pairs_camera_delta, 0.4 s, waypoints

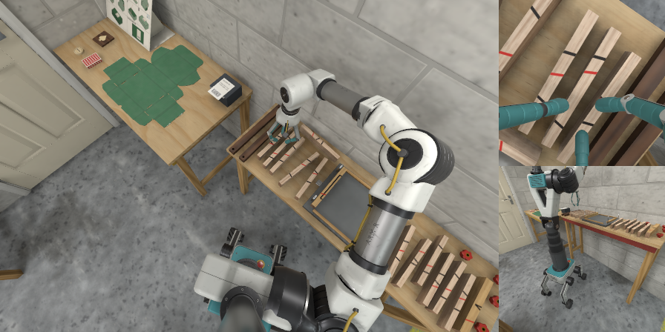R 133 -114 946, 0 36 93, -75 -62 24, 34, tips 0 -23 199, 20 12 199, -21 12 199. Base. Head 20 69. Camera 1784, 0 -36 -93

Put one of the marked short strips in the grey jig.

position x=+0 y=+8 z=+19 grip=+1 thumb thumb_x=+0 thumb_y=+0 thumb_z=+0 index index_x=+0 index_y=+0 index_z=+0 middle middle_x=+0 middle_y=+0 middle_z=+0 | base forward=+0 left=+0 turn_left=+0.0
